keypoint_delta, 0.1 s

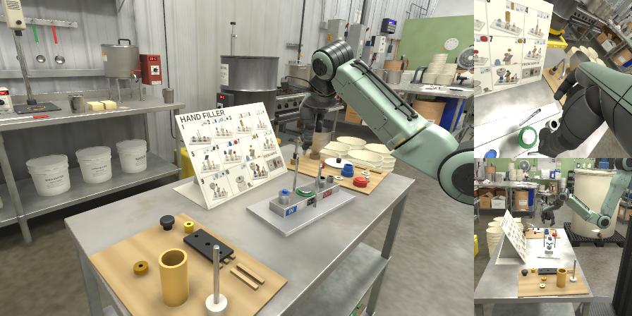R 205 233 756, -3 100 0, 17 1 99, 40, tips 19 15 141, 19 96 142, 8 52 89, -13 48 79. Base. Camera 437, 1 36 93, 100 -3 0

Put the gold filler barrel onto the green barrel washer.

R458479483503500494500500504t499499504i500503505m500500500r500500500 B500500500
